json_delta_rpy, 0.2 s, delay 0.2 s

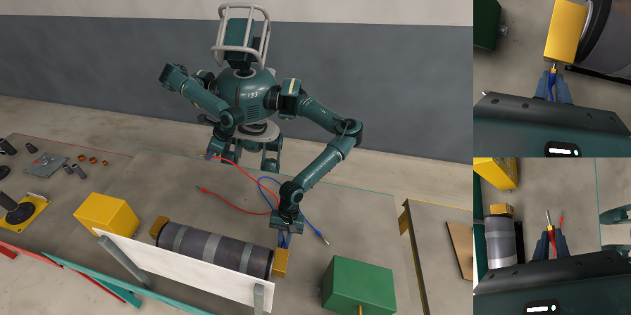R 432 -23 287, 6 -50 -86, -99 -13 0, 14. L 598 302 86, 41 2 -91, 3 -100 -1, 14. Base. Camera 989 318 918, -65 -27 -71, -31 95 -7

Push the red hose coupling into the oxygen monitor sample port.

{"right": {"grip": 0.00}, "left": {"position": {"x": 1.3, "y": -0.2, "z": -0.1}, "grip": 0.00}}
